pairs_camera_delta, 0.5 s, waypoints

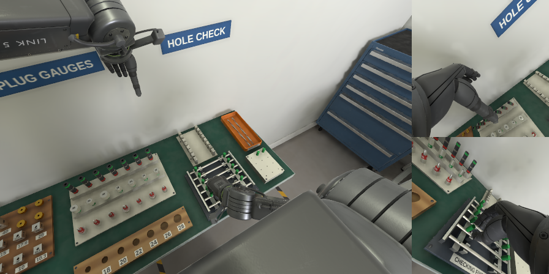R 29 205 667, -3 55 83, -49 -73 47, 15, tips 12 25 105, 19 53 105, 4 52 105, -8 34 55, -18 33 50. L -188 -143 467, 0 62 78, 48 69 -55, 81, tips 13 10 103, 18 -89 104, 3 -90 105, -11 -90 102, -24 -88 86. Base. Head -29 52. Camera 1556, 0 -62 -79

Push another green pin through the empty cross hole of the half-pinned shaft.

R: position x=+6 y=+18 z=+16 rotation rx=+2.6 ry=-2.1 rz=+1.6 grip=+1 thumb thumb_x=+0 thumb_y=+0 thumb_z=+0 index index_x=+2 index_y=+1 index_z=+0 middle middle_x=+1 middle_y=+1 middle_z=+0 ring ring_x=+0 ring_y=+0 ring_z=+0 little little_x=+0 little_y=+0 little_z=+0 | L: position x=+0 y=+0 z=+0 | base forward=+0 left=+0 turn_left=+0.0
